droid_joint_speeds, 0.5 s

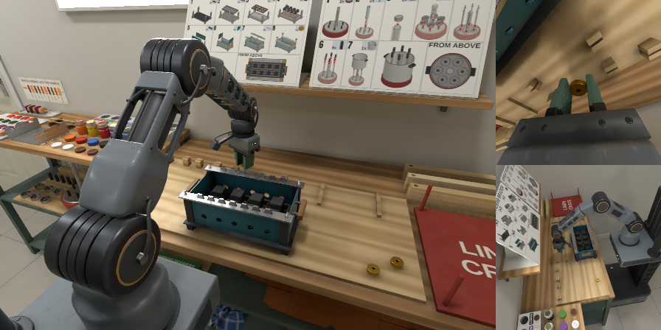R joints 0 43 83 0 53 -154, 594 4 101, 0 0 -100, 43 90 0, 27. Torso joints 534. Base. Camera -120 -298 560, 79 32 -52, 36 -93 -3

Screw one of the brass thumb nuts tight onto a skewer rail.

[-0.19, -0.59, 0.57, 0.00, 0.02, -0.11, 0.83, 0.000, 0.000, 0.000, 0.000]
